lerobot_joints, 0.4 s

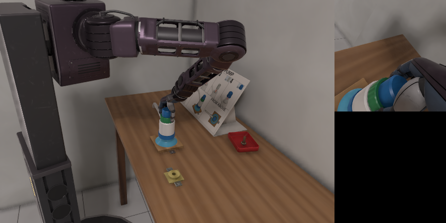R joints 94 38 -138 117 89 -13 -25, 350 -57 130, 0 0 -100, -4 100 0, 47, tips 13 9 105, 17 69 105, 2 69 105, -11 61 102, -24 62 92. Torso joints 783. Base. Camera -197 -796 637, 53 71 -47, 81 -58 3
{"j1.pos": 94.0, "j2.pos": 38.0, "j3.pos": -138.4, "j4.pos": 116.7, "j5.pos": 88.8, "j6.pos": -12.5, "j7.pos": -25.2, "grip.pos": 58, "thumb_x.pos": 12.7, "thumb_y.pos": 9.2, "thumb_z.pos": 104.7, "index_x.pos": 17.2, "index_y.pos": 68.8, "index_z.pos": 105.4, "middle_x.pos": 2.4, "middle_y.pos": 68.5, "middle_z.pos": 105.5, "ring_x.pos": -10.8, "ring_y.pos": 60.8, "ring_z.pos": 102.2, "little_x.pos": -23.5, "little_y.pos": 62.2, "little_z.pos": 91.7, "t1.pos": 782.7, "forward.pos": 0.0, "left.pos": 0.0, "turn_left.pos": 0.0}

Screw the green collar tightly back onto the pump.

{"j1.pos": 69.8, "j2.pos": 50.9, "j3.pos": -110.2, "j4.pos": 126.5, "j5.pos": 37.7, "j6.pos": -36.9, "j7.pos": 31.7, "grip.pos": 40, "thumb_x.pos": 16.9, "thumb_y.pos": 54.8, "thumb_z.pos": 87.6, "index_x.pos": 16.5, "index_y.pos": 39.7, "index_z.pos": 98.1, "middle_x.pos": 4.0, "middle_y.pos": 50.7, "middle_z.pos": 101.2, "ring_x.pos": -10.2, "ring_y.pos": 56.3, "ring_z.pos": 101.3, "little_x.pos": -23.4, "little_y.pos": 62.0, "little_z.pos": 91.7, "t1.pos": 782.7, "forward.pos": -0.1, "left.pos": 0.0, "turn_left.pos": 0.0}
